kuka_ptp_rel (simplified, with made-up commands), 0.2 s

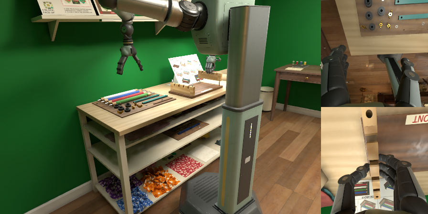R joints 89 53 -115 58 -65 15 1, 580 -517 139, 2 5 -100, -14 99 5, 16, tips 0 -18 145, 23 16 146, 0 16 147, -23 16 147. L joints 131 66 -133 122 -78 10 -129, 427 368 294, 0 0 -100, 0 -100 0, 126, tips 0 76 145, 23 -74 147, 0 -74 147, -23 -74 147. Torso joints 853. Base. Camera -725 934 503, 78 -52 -34, -57 -82 -5

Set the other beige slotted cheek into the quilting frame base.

R: PTP_REL {A1 -2.40, A2 -1.65, A3 -1.22, A4 -3.02, A5 2.83, A6 1.96, A7 -0.22}
R: GRIP(1.7)
L: PTP_REL {A1 0.24, A2 0.00, A3 0.10, A4 0.07, A5 -0.23, A6 0.21, A7 0.06}
SET_torso({t1 -1.8})
